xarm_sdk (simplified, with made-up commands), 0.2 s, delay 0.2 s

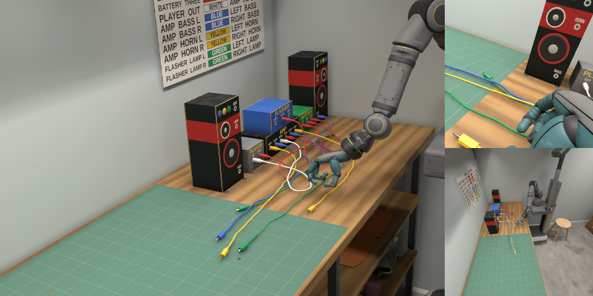R 385 394 48, 6 50 -86, 100 -2 5, 10, tips 14 23 90, 14 56 92, 6 36 62. Base. Camera -145 1584 664, 54 -77 -35, -83 -55 -7
arm.set_servo_cartesian([384.7, 393.9, 47.6, 176.5, -30.3, 90.5])
arm.set_gripper_position(107)
arm.move_thumb(14.5, 23.1, 90.4)
arm.move_index(14.4, 55.7, 91.8)
arm.move_middle(5.6, 36.0, 62.1)
base.move(0.0, 0.0, 0.0)

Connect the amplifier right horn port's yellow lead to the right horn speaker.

arm.set_servo_cartesian([383.8, 402.7, 35.4, 177.9, -31.9, 87.6])
arm.move_thumb(14.9, 23.6, 90.4)
arm.move_index(14.3, 55.5, 91.8)
arm.move_middle(5.6, 36.5, 61.7)
base.move(0.0, -0.1, 0.0)
